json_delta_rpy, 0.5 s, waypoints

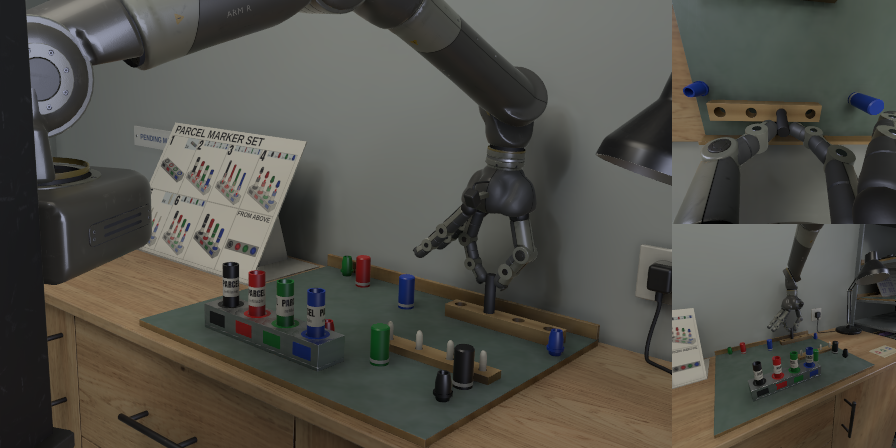R 647 -420 102, 3 6 -100, 42 91 6, 15, tips 0 -21 177, 30 122 160, 0 17 179, -30 125 157. Base. Camera -653 -564 480, 93 29 -23, 31 -95 2

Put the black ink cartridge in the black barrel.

{"arm": {"position": {"x": -0.2, "y": 0.9, "z": 27.6}, "grip": 0.00, "thumb": {"thumb_x": 0.0, "thumb_y": 19.6, "thumb_z": -9.3}, "index": {"index_x": 0.0, "index_y": -11.9, "index_z": 8.7}, "middle": {"middle_x": 0.0, "middle_y": -30.0, "middle_z": -15.5}, "ring": {"ring_x": 0.0, "ring_y": -13.9, "ring_z": 10.5}}, "base": {"forward": 0.2, "left": 0.0, "turn_left": 0.0}}
